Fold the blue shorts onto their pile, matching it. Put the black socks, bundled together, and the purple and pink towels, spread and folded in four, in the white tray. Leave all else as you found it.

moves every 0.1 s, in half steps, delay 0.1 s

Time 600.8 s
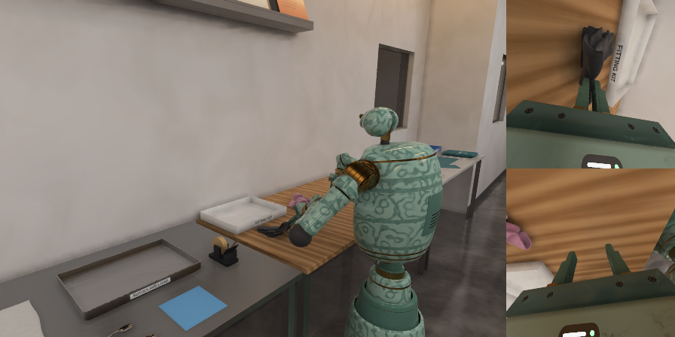C512 R621638697479597484577506436054e701607701 L550654635446565554466425557008e550627541

L528522476499500497500
L530520475499500497500
L530522475498500499500
L528522474497500497500
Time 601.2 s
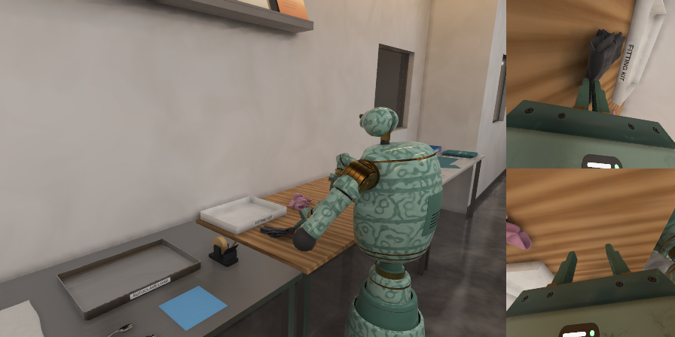C512 R621638697479597484577506436054e701607701 L557660630447566553465426558008e553630537

L528520474494500494500
L523516478494500494500
L516510484495500496500
L507506492
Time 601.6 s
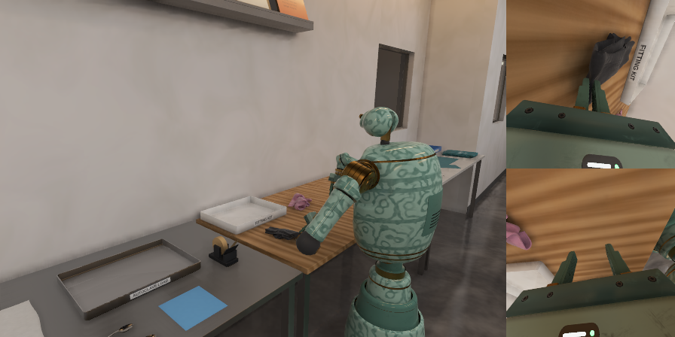C512 R621638697479597484577506436054e701607701 L562664625450570550462430561008e556631534

hold
hold
hold
L501498498500500500509
L503496499500500500520
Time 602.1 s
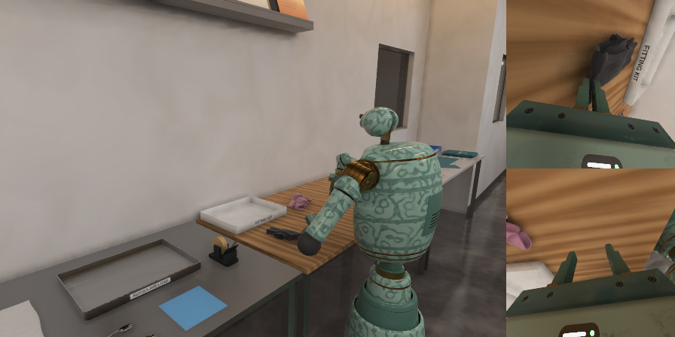C512 R621638697479597484577506436054e701607701 L562664624450571550462430561008e556631534

L503496499
L501496498498500499505
L501496498
L500496500
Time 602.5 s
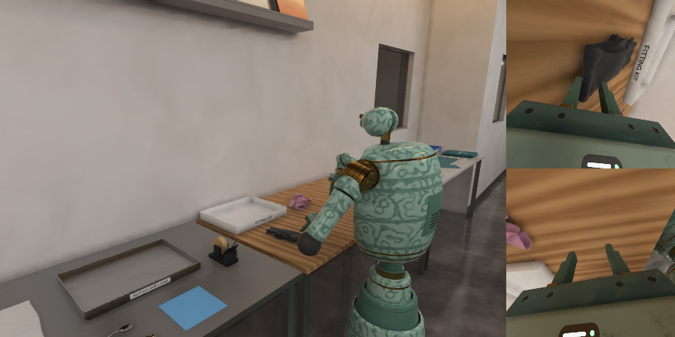C512 R621638697479597484577506436054e701607701 L563664624450571549462431562033e556631534

hold
L500498500
hold
hold
L504490495496500494503
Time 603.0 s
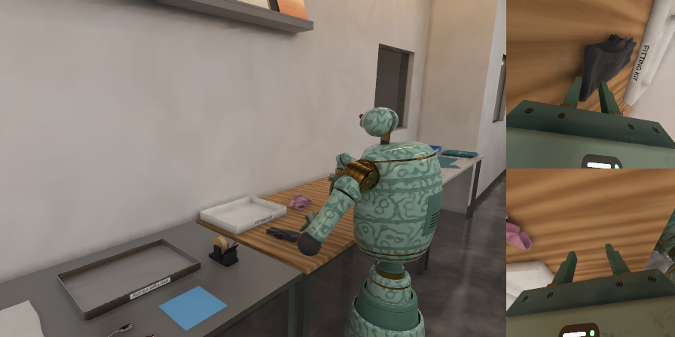C512 R621638697479597484577506436054e701607701 L563663624450572549462431562033e556631534

L510482491489500490506e499502508
L512474489484500486500
L512468489481500481503
L510468489480500478500
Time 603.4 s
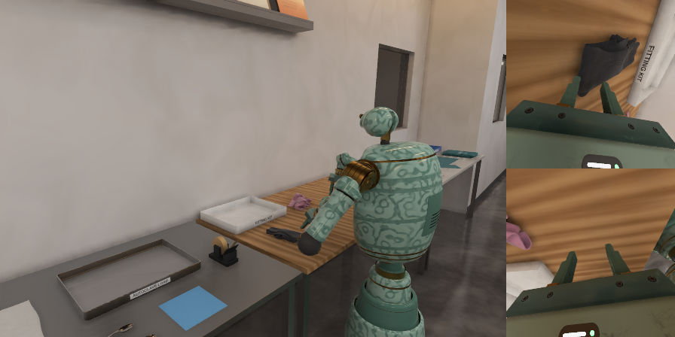C512 R621638697479597485577506436054e701607701 L565658622459582541455443569042e557633537

L507470492479498480505
L501474498483492481500e513512543
L493476502486486480505e491496543
L483476505486484478500e462476542
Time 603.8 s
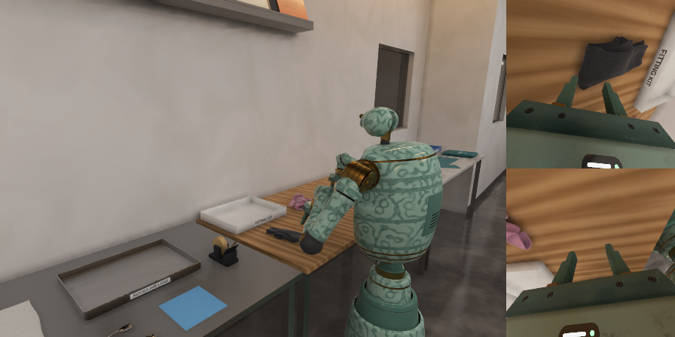C512 R621638697479597485577506436054e701607701 L565652621471592528443460572052e558634546

L476478507486484478505e441454536
L469482510486484480500e432442531
L466484511486484480504e438440525
L466488513488484479500e451446519
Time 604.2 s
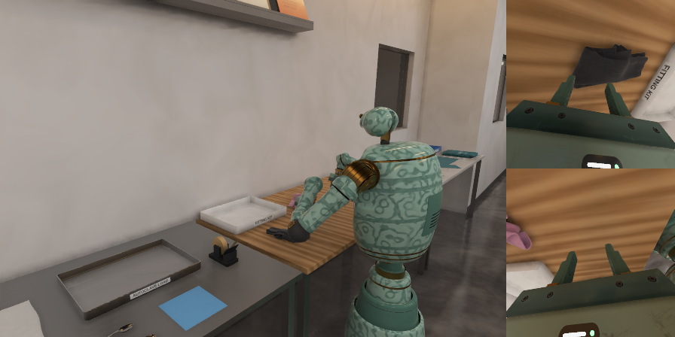C512 R621638697479597484577506436054e701607701 L558648623483597515429477567061e545623553

L465492515490484481503e462454516
L464500517491482484500
L461506520492482487503
L457514525491484488500
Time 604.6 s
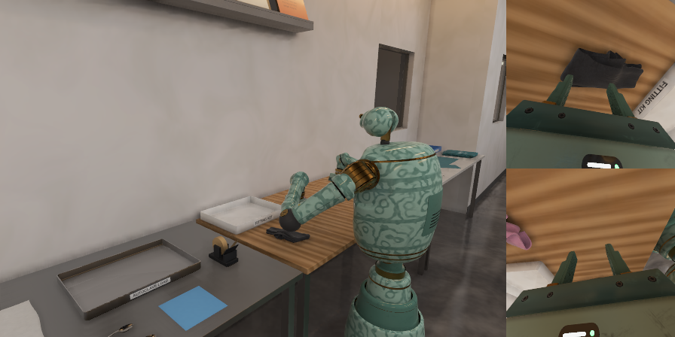C512 R621638697479597485577506436054e701607701 L550647628494600506419492558067e540616557

L455518526491484490500
L465518522494486494500
L476512515497492497500
L487506508499496497500
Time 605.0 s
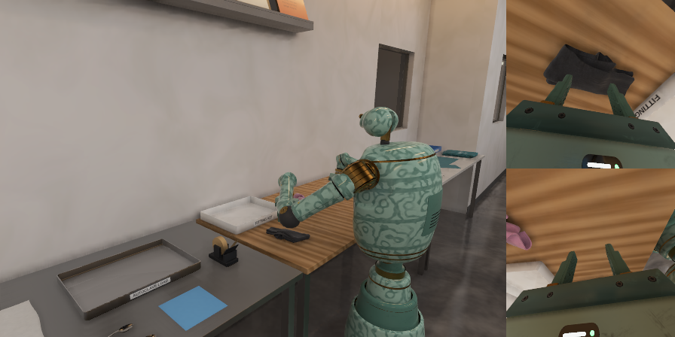C512 R621638697479597485577506436054e701607701 L542651632500600500413500550067e540615563

L496502501500498500500
hold
hold
L501510503500502500505e512516502
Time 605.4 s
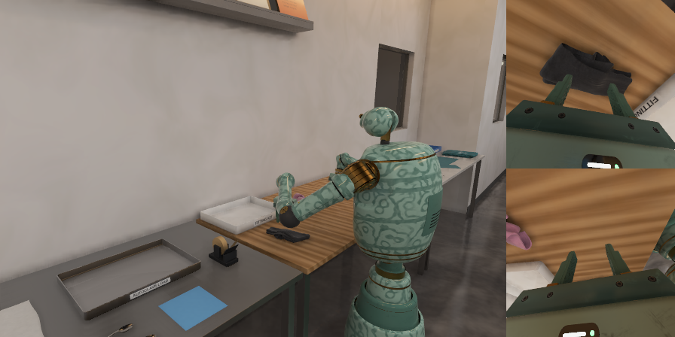C512 R621638697479597485577506436054e701607701 L541651633501600500413501549067e540615563

L502524505500506500510
L504540508501510503500
L503548510501510503503
L506542508502508501500
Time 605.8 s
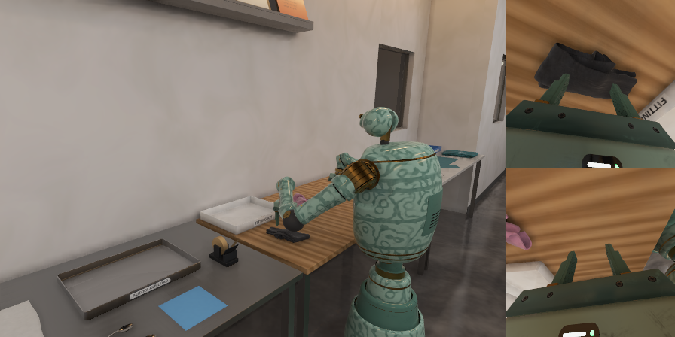C512 R621638697479597485577506436054e701607702 L542660634500600500416500554080e546622564

L502528505502506501500
L501512503499504502500
hold
hold
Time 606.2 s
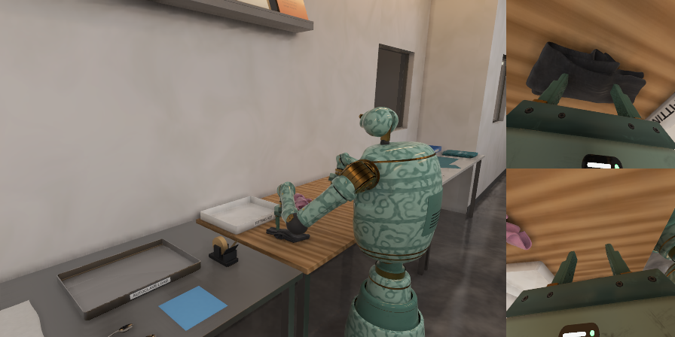C512 R621638697479597485577506436054e701607702 L542664635499600500418500557080e548624565

L501500498
hold
L501502498
L500504500
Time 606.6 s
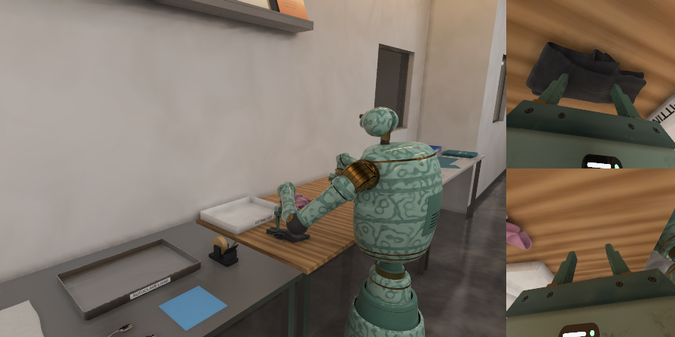C512 R621638697479597484577506436054e701607701 L542664635499600500418500557080e548624564

L500506500
L500508500
L500508500
L501508498
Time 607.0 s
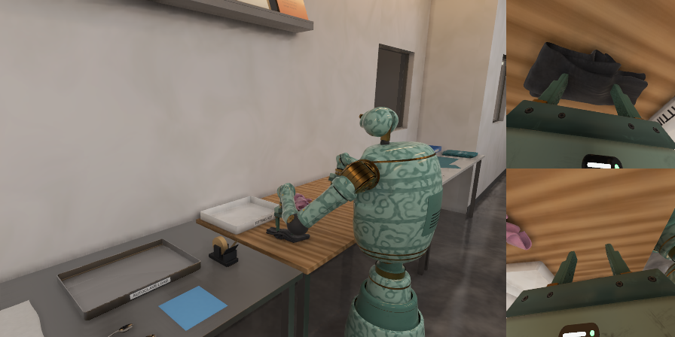C512 R621638697479597484577506436054e701607701 L542666635499600500418500557080e549625565

L503506499
L500506500
L500508500
L503508499500500500492
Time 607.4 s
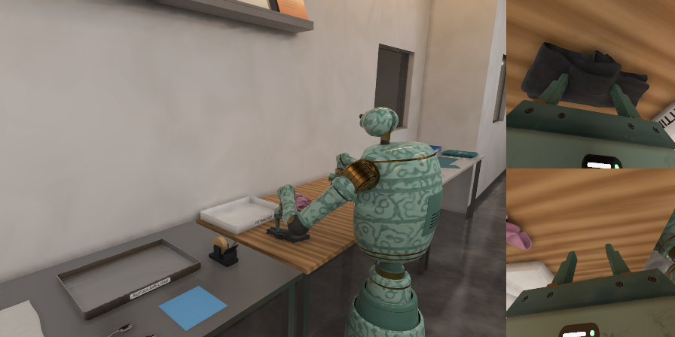C512 R621638697479597484577506436054e701607701 L542667635499600500418500557079e550625564

L503508499
L500508500
hold
L500504500502500501493
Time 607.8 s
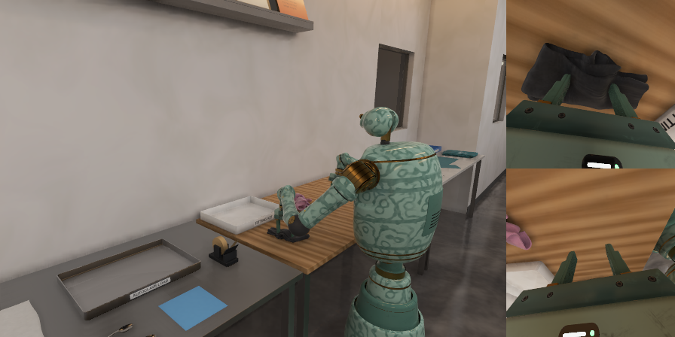C512 R621638697479597485577506436054e701607701 L542668635500600500418500557072e550625564

hold
L499506497500500500492
hold
L498506499501500503493
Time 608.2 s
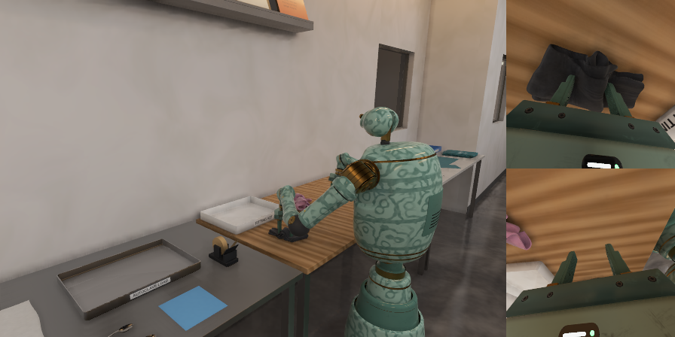C512 R621638697479597484577506436054e701607701 L542668635501600500418501557057e550626564

hold
L500506500499500502492
hold
L498506499502500501493
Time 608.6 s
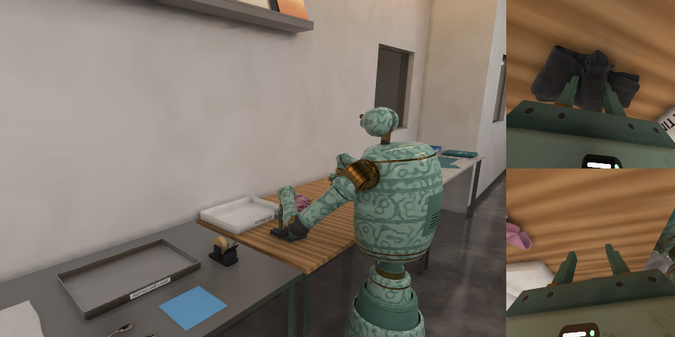C512 R621638697479597485577506436054e701607701 L542668635500600500418500557043e550625565

hold
L499506497499500502492
hold
L500508500499500502490
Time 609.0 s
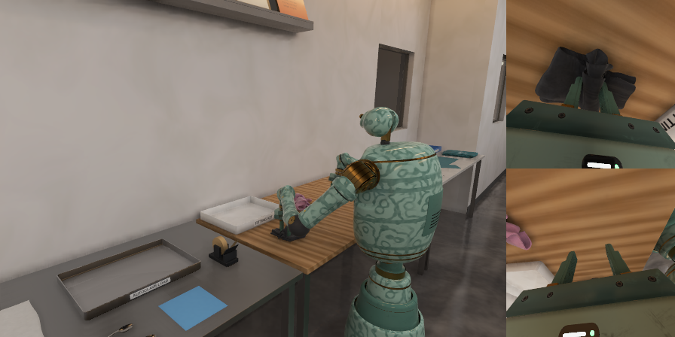C512 R621638697479597485577506436054e701607701 L542668635500600500418500557030e550626564

L500506500502500501490
L498506499502500501492
hold
hold
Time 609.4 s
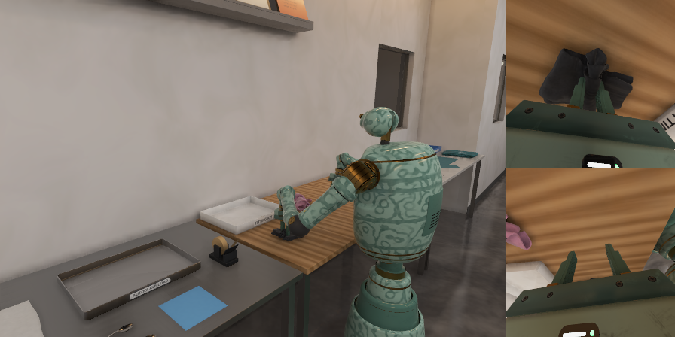C512 R621638697479597485577506436054e701607701 L542668635500600501418500557019e550626564

hold
L501508498499500502490
L501506498499500502490
L501506498500500500492
L500506500500500500492
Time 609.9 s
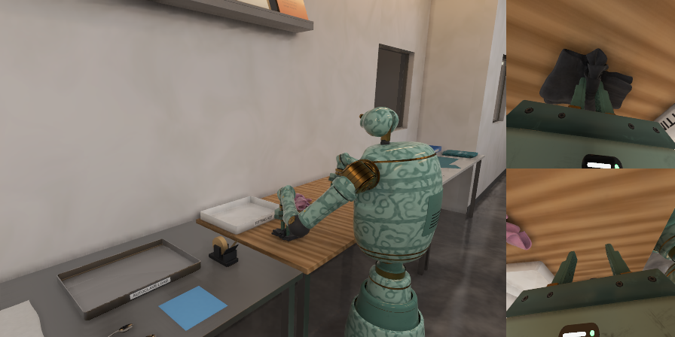C512 R621638697479597485577506436054e701607701 L542668635499600500418499557016e550626564

L501506498500500500492
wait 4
L500488500
L498472499
L498452499498500499500
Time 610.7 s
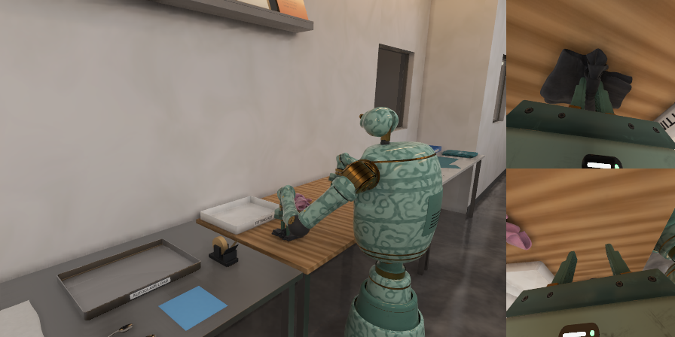C512 R621638697479597484577506436054e701607702 L542666635499600501418499557016e549624564

L499436497
L496434499
L496442501500500500500
L490448505506504508500e482478502
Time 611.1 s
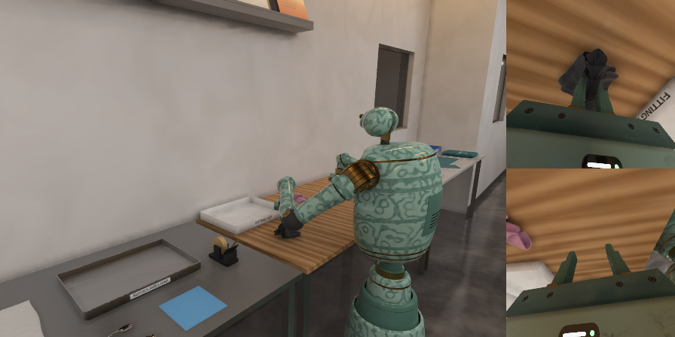C512 R621638697479597485577506436054e701607702 L542653635499600500418500557016e542616565

L481450510514508515500
L471454515515508518500
L462454518516508521500
L453456524516508521500
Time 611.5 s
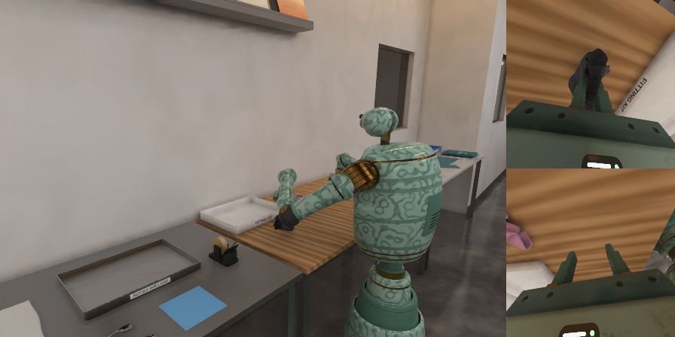C512 R621637697479597485577506436054e701607702 L537643638489599509421485560016e540614565

L448460528516508521500
L442462533517508519500e512508515
L434464536516508521500
L429470539516508521500
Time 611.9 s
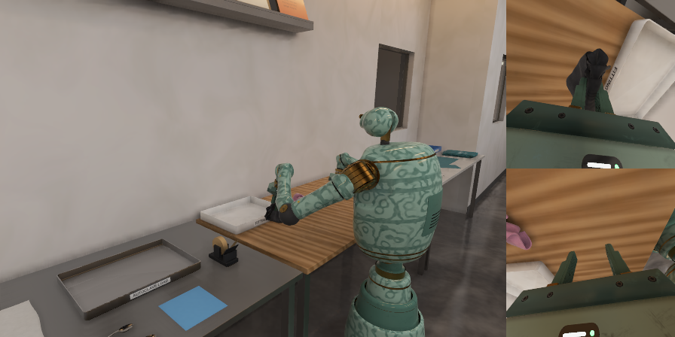C512 R621638697479597485577506436054e701607701 L524634644476595522428467562016e541614568

L425474539516508521500
L438482531513506517500
L456488523511504512500
L479492512508504507500
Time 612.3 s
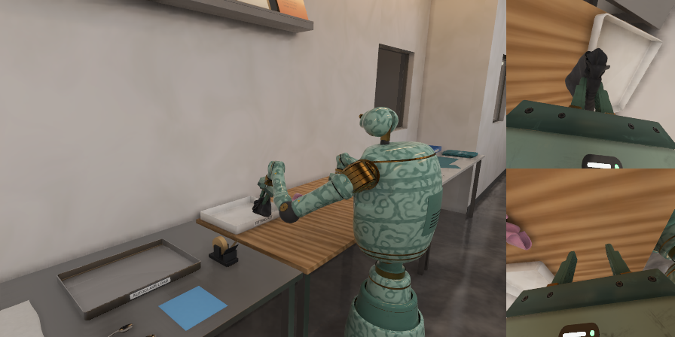C512 R621638697479597485577506436054e701607701 L510629652466588532437453561016e541612571

L495496502503502503500
hold
hold
hold
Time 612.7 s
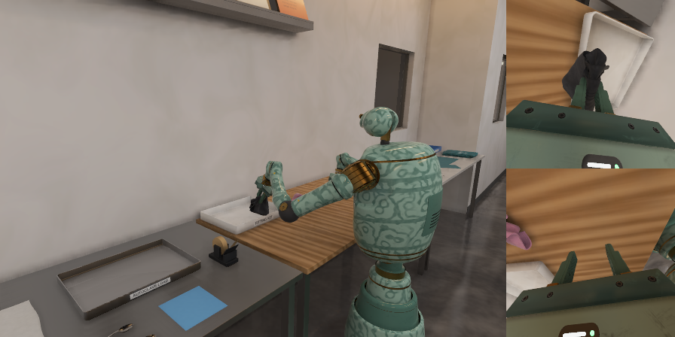C512 R621638697479597484577506436054e701607701 L508629653464587534438450561016e541612570

hold
hold
hold
hold
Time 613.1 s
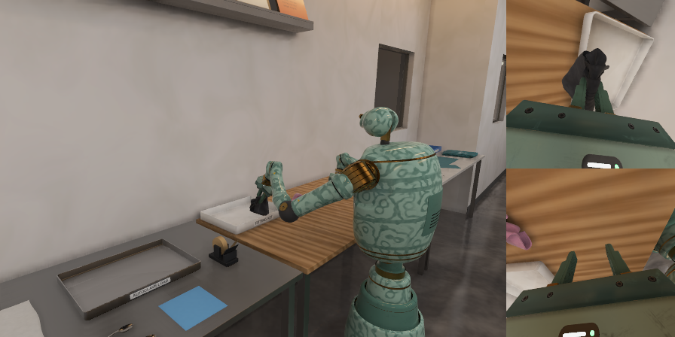C512 R621638697479597484577506436054e701607701 L508629653464587534438451561016e541612570

hold
hold
B503502496
B508505490
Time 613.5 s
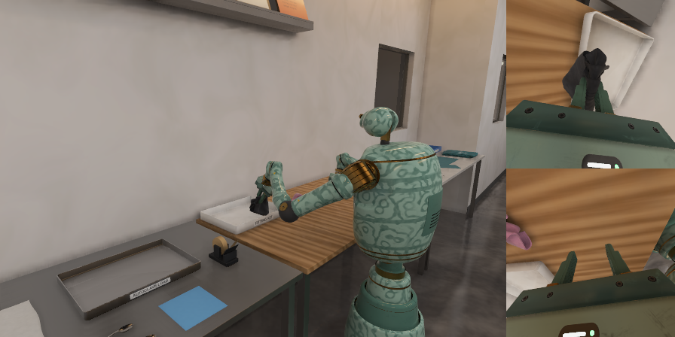C512 R621638697479597485577506436054e701607701 L508629653464587534438451561016e540612571

B514508484
B518510480
B521511477
B522512475
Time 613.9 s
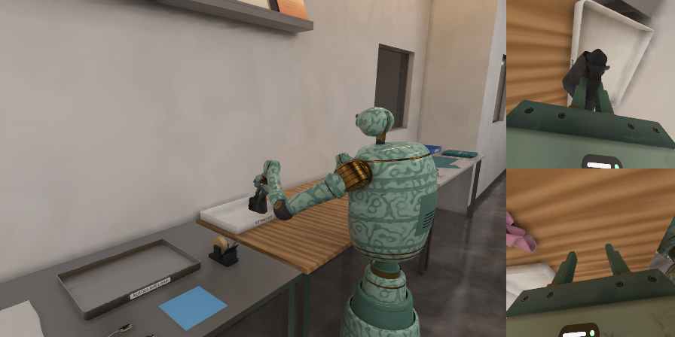C512 R620638701478597486573506432054e700607701 L505629663466587536441451564016e531612580

B521512475
B519511477
B517509481
B513507486
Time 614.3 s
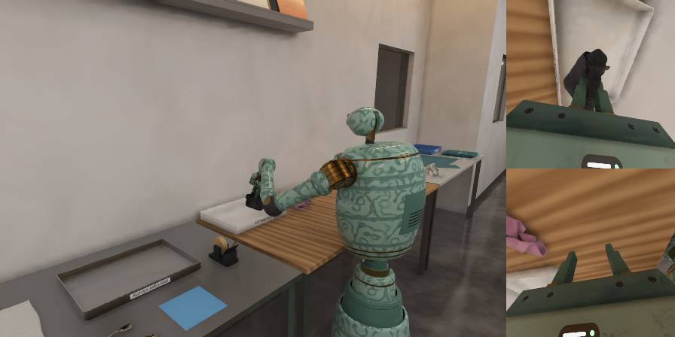C512 R619638706477597487568506427054e699607700 L501629677469587539446451568016e522612591

B507504492
hold
hold
hold
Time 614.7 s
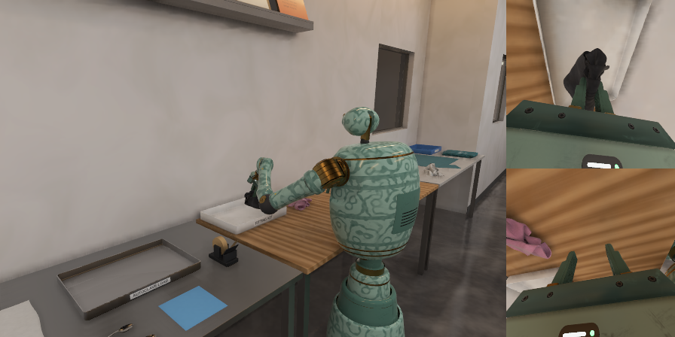C512 R619638708477597488567506426054e698607700 L500629681470587539448450569016e520612594

hold
hold
hold
hold
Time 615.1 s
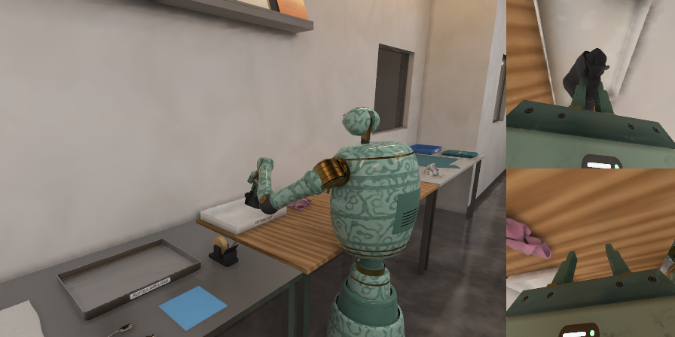C512 R619638708477597488567506426054e698607700 L500629680470587539447450569016e520612594

hold
hold
L499498497
L488498492503500503500
L472498482506498506500
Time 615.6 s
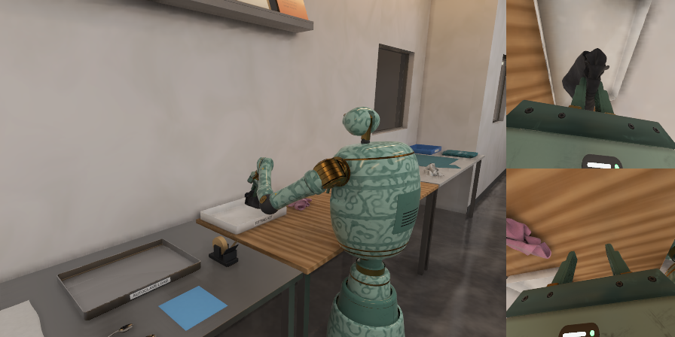C512 R619638708477597488567506426054e698607700 L499629680469586540448450569016e520612593

L454498473510496508500
L442498467512494508500
L439498468511494510500
L440500472511494512500
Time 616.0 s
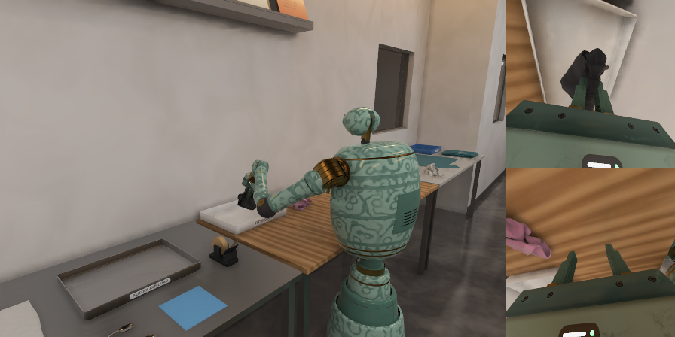C512 R619638708477597488567506426054e698607700 L487628673462581545448441562016e517614583

L440500479512492513500
L444500484513492511500
L451500493513494511500
L455500501513494511500
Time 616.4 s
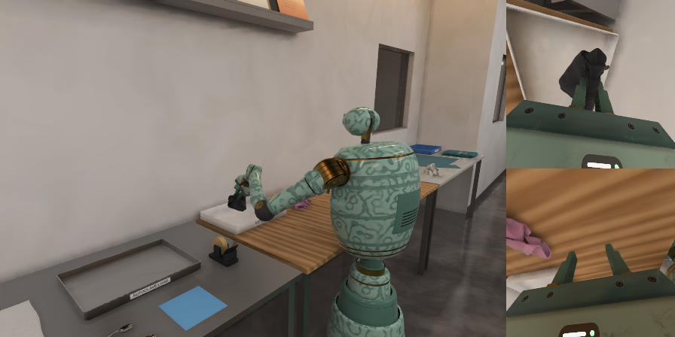C512 R619638708477597488567506426054e698607700 L475629670453573549450432554016e515614577

L463500510513494511500
L468502518511496510500
L467504529509498510500
L462506535509498510500
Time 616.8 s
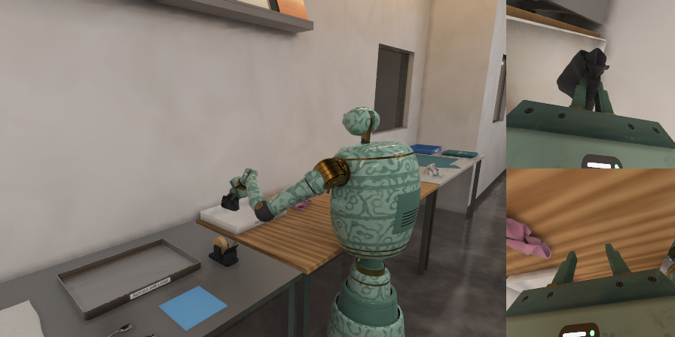C512 R619638708477597488567506426054e698607700 L466630674447566553454424547016e515614578

L458508542509500510500
L456510548509500510500
L454514547510500508500
L456516546508500507500
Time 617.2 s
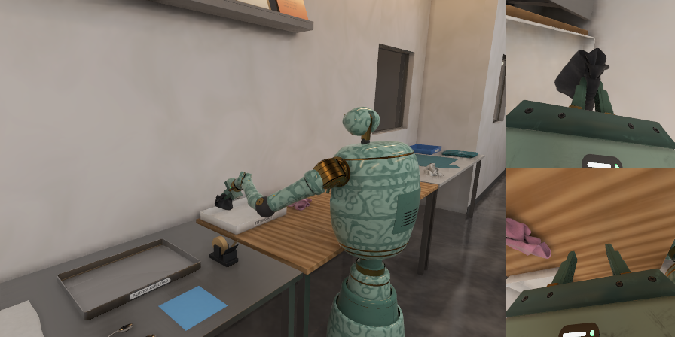C512 R619638708477597488567506426054e698607700 L456633684443559557458419541016e516611587

L460518541507500509500
L467520535509500510500
L477522524508500507500
L486526514506500506500
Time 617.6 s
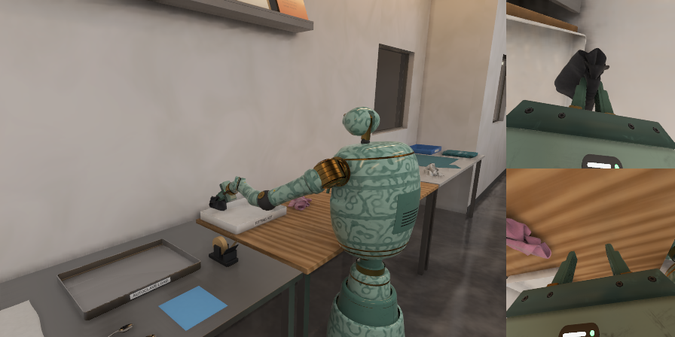C512 R619638708477597488567506426054e698607700 L449638692440552560463415537016e519607596

L494538506504500506500
L500548500
L503552499
L504552495501500498500
